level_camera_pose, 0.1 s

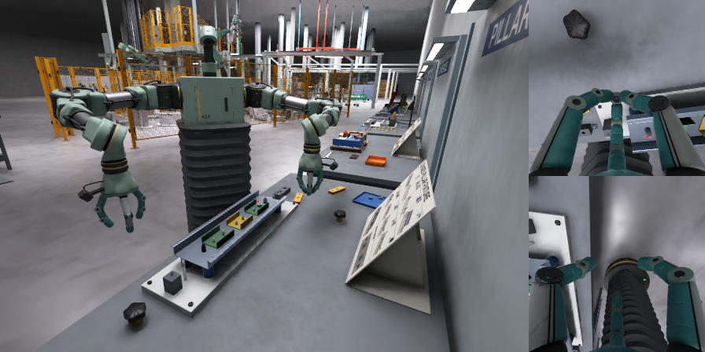R -385 357 632, 0 100 0, -62 0 79, 69, tips 0 -42 147, 37 21 147, -37 21 146. L 170 367 888, 0 100 1, -16 1 -99, 11, tips 0 13 146, 12 -7 146, -11 -6 146. Base. Camera 492, 0 33 94, 100 -1 0
R404589408500600500438500579069t500500500i500500500m500500500 L542592472500600501484501401011t500500500i500500500m500500500 B500500500

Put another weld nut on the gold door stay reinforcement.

L522592462500600500473500404000t500490495i488508493m512507492
